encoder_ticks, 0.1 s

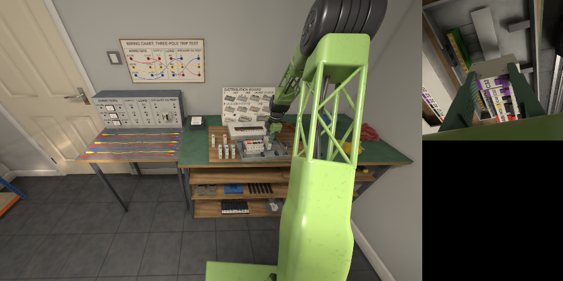R joints 9 35 107 0 38 72, 804 -120 101, 0 0 -100, -99 -16 0, 44. Torso joints 581. Base. Head 3 38. Camera 26 199 694, 78 4 -62, 6 -100 0
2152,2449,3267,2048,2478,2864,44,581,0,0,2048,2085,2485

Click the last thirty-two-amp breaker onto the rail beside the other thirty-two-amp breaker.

2152,2450,3267,2048,2477,2865,29,581,0,0,2048,2084,2485
